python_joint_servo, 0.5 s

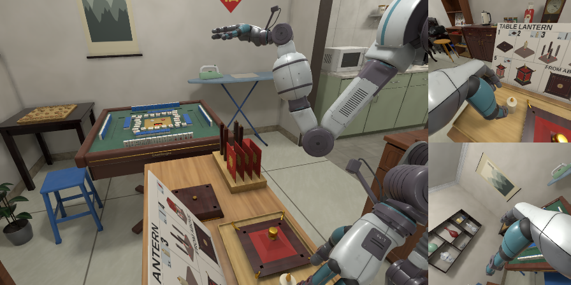R joints 42 3 38 136 -2 -71 68, 593 -559 563, 99 0 -10, 1 -100 10, 119, tips 21 -14 152, 30 130 154, 6 130 155. L joints 22 33 -22 123 6 -80 83, 633 212 135, 30 -35 -89, -76 -65 -1, 56, tips 21 -19 153, 30 -96 154, 6 -96 154. Torso joints 539. Camera 888 447 576, -22 -87 -44, -97 26 -3
right.servo_j([0.727, 0.046, 0.655, 2.372, -0.042, -1.238, 1.186])
right.gripper.move(0.119)
right.move_thumb(0.021, -0.014, 0.152)
right.move_index(0.030, 0.130, 0.154)
right.move_middle(0.006, 0.130, 0.155)
left.servo_j([0.384, 0.582, -0.377, 2.145, 0.108, -1.400, 1.448])
left.gripper.move(0.056)
left.move_thumb(0.021, -0.019, 0.153)
left.move_index(0.030, -0.096, 0.154)
left.move_middle(0.006, -0.096, 0.154)
torso.move(0.539)

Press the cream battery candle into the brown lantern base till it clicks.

left.servo_j([0.388, 0.517, -0.426, 2.042, 0.033, -1.325, 1.454])
left.move_thumb(0.022, -0.019, 0.153)
left.move_middle(0.006, -0.097, 0.154)
